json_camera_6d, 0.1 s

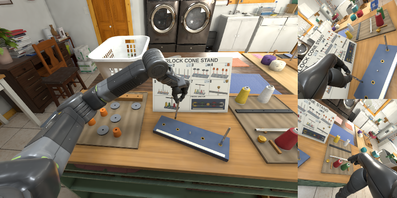R 476 53 260, 4 77 63, 43 -59 69, 96, tips 15 -12 123, 21 106 124, 4 106 125, -13 107 122, -28 104 102. L 129 4 554, 8 76 65, -84 40 -37, 0, tips 15 -38 124, 16 -57 126, 7 -46 63, -10 -42 56, -22 -42 51. Base. Head 25 35. Camera 1339, -4 -77 -63
{"right": {"position": [0.476, 0.053, 0.260], "rotation": [-0.904, -0.243, 0.352, 0.426, -0.587, 0.688], "gripper": 0.096, "thumb": [0.015, -0.012, 0.123], "index": [0.021, 0.106, 0.124], "middle": [0.004, 0.106, 0.125], "ring": [-0.013, 0.107, 0.122], "little": [-0.028, 0.104, 0.102]}, "left": {"position": [0.129, 0.004, 0.554], "rotation": [0.536, 0.518, -0.666, -0.841, 0.399, -0.366], "gripper": 0.000, "thumb": [0.015, -0.038, 0.124], "index": [0.016, -0.057, 0.126], "middle": [0.007, -0.046, 0.063], "ring": [-0.010, -0.042, 0.056], "little": [-0.022, -0.042, 0.051]}, "base": [0.000, 0.000, 0.000], "head": [0.442, 0.604]}

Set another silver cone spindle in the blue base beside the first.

{"right": {"position": [0.476, 0.053, 0.260], "rotation": [-0.904, -0.244, 0.351, 0.426, -0.587, 0.688], "gripper": 0.096, "thumb": [0.015, -0.012, 0.123], "index": [0.021, 0.106, 0.124], "middle": [0.004, 0.106, 0.125], "ring": [-0.013, 0.107, 0.122], "little": [-0.028, 0.104, 0.102]}, "left": {"position": [0.171, 0.028, 0.530], "rotation": [0.419, 0.563, -0.713, -0.904, 0.333, -0.268], "gripper": 0.000, "thumb": [0.015, -0.047, 0.122], "index": [0.017, -0.049, 0.122], "middle": [0.007, -0.046, 0.063], "ring": [-0.011, -0.042, 0.057], "little": [-0.021, -0.041, 0.051]}, "base": [0.000, 0.000, 0.000], "head": [0.441, 0.604]}
